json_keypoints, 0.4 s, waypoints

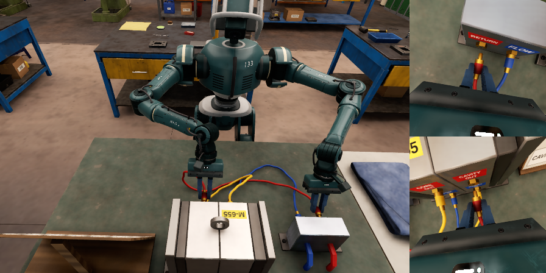R 617 -116 985, 46 -1 -89, -2 -100 1, 18. L 620 278 920, 42 -1 -91, 0 -100 2, 18. Base. Camera 1055 -124 1639, -74 1 -67, -1 100 2
{"right": {"points": [561.5, -114.9, 1091.2, 617.2, -97.5, 984.6, 616.6, -135.3, 984.8]}, "left": {"points": [570.4, 280.1, 1029.5, 620.4, 259.6, 920.8, 620.3, 297.2, 920.1]}, "base": [0.0, 0.0, 0.000]}

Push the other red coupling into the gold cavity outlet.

{"right": {"points": [573.2, -116.8, 1088.1, 629.1, -108.2, 981.8, 628.7, -128.2, 981.9]}, "left": {"points": [581.3, 281.7, 1025.5, 631.4, 270.1, 916.6, 631.3, 290.1, 916.3]}, "base": [-0.1, 0.0, 0.000]}
